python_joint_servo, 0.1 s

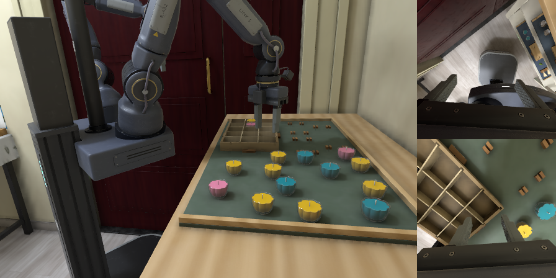R joints 21 15 -18 111 -16 44 -27, 335 -439 935, 0 0 -100, 0 -100 0, 55. L joints -32 -2 -7 117 -19 75 32, 308 163 1097, 0 0 -100, 0 -100 0, 110. Torso joints 536. Base. Camera -286 -938 1166, 59 74 -32, 77 -63 -5
right.servo_j([0.364, 0.259, -0.308, 1.935, -0.282, 0.764, -0.469])
right.gripper.move(0.055)
left.servo_j([-0.563, -0.029, -0.121, 2.038, -0.330, 1.303, 0.558])
left.gripper.move(0.110)
torso.move(0.536)
base.move(0.000, 0.000, 0.000)

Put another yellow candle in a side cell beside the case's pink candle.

right.servo_j([0.531, 0.258, -0.316, 1.891, -0.221, 0.759, -0.764])
left.servo_j([-0.563, -0.029, -0.121, 2.038, -0.331, 1.303, 0.559])
